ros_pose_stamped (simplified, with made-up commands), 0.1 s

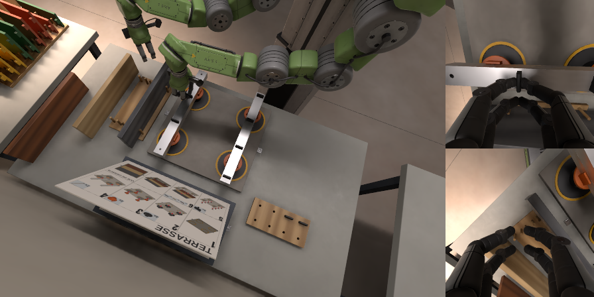R 447 -387 979, 0 -1 -100, 18 98 -1, 13, tips 19 -15 146, 18 15 146, -18 15 146, -18 -15 146. L 412 -175 924, -4 -5 -100, 87 49 -6, 2, tips 18 7 146, 18 -11 146, -18 -6 145, -18 3 145. Base. Camera 634 304 1691, -25 -23 -94, -79 61 6
right_pose: {position: {x: 0.4468, y: -0.3871, z: 0.9790}, orientation: {x: 0.089, y: 0.996, z: -0.005, w: 0.000}}
right_gripper: {position: 0.0134}
right_thumb: {thumb_x: 0.0186, thumb_y: -0.0148, thumb_z: 0.1464}
right_index: {index_x: 0.0184, index_y: 0.0146, index_z: 0.1465}
right_middle: {middle_x: -0.0184, middle_y: 0.0147, middle_z: 0.1464}
right_ring: {ring_x: -0.0184, ring_y: -0.0149, ring_z: 0.1463}
left_pose: {position: {x: 0.4122, y: -0.1747, z: 0.9240}, orientation: {x: -0.502, y: -0.864, z: 0.030, w: 0.006}}
left_gripper: {position: 0.0016}
left_thumb: {thumb_x: 0.0185, thumb_y: 0.0069, thumb_z: 0.1460}
left_index: {index_x: 0.0184, index_y: -0.0107, index_z: 0.1464}
left_middle: {middle_x: -0.0184, middle_y: -0.0060, middle_z: 0.1453}
left_ring: {ring_x: -0.0184, ring_y: 0.0034, ring_z: 0.1454}
base: {forward: 0.0000, left: 0.0000, turn_left: 0.000}

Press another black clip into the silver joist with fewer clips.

right_pose: {position: {x: 0.4468, y: -0.3871, z: 0.9789}, orientation: {x: 0.089, y: 0.996, z: -0.005, w: 0.000}}
right_gripper: {position: 0.0137}
right_thumb: {thumb_x: 0.0186, thumb_y: -0.0156, thumb_z: 0.1463}
right_index: {index_x: 0.0184, index_y: 0.0147, index_z: 0.1465}
right_middle: {middle_x: -0.0184, middle_y: 0.0149, middle_z: 0.1464}
right_ring: {ring_x: -0.0184, ring_y: -0.0149, ring_z: 0.1462}
left_pose: {position: {x: 0.4117, y: -0.1740, z: 0.9159}, orientation: {x: -0.502, y: -0.864, z: 0.030, w: 0.007}}
left_gripper: {position: 0.0000}
left_thumb: {thumb_x: 0.0184, thumb_y: -0.0178, thumb_z: 0.1311}
left_index: {index_x: 0.0184, index_y: 0.0274, index_z: 0.1215}
left_middle: {middle_x: -0.0184, middle_y: 0.0271, middle_z: 0.1222}
left_ring: {ring_x: -0.0184, ring_y: -0.0297, ring_z: 0.1212}
base: {forward: 0.0000, left: -0.0002, turn_left: 0.000}
